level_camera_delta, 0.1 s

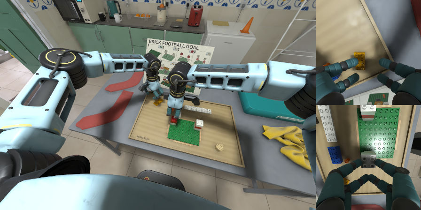R 78 438 289, 2 100 -2, -26 -2 -96, 25, tips 19 -20 130, 19 21 130, -19 6 126, -19 -5 126. L -28 483 441, 0 100 0, -70 1 71, 37, tips 18 27 111, 19 -27 111, -19 -27 111, -19 27 111. Base. Camera 546, 0 79 61, 100 0 0

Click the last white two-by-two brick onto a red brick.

R487521502500499501485t500522490i500464481m500483490r500517489 L500500500500500500501t500500500i500500500m500500500r500500500 B500500500
